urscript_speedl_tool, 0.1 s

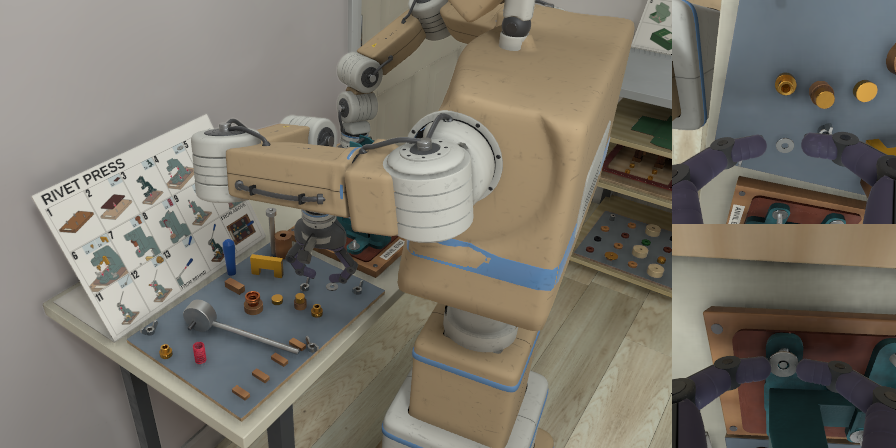R 27 810 1277, -7 99 -8, 80 1 -59, 18, tips 0 -18 130, 0 17 130. L -26 779 969, 2 99 10, -96 -1 29, 25, tips 0 21 130, 0 -21 131. Base. Camera 853, 0 56 83, 100 0 0

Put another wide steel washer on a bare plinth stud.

speedl(in_tool([0.010, -0.003, 0.043, 0.04, 0.06, 0.00]), a=5) # right
rq_move(249) # right
set_thumb([0.000, 0.000, 0.000]) # right
set_index([0.000, 0.000, 0.000]) # right
speedl(in_tool([0.000, 0.000, 0.000, 0.00, 0.00, 0.00]), a=5) # left
rq_move(205) # left
set_thumb([0.000, 0.000, 0.000]) # left
set_index([0.000, 0.000, 0.000]) # left
set_base([0.000, 0.000, 0.00])
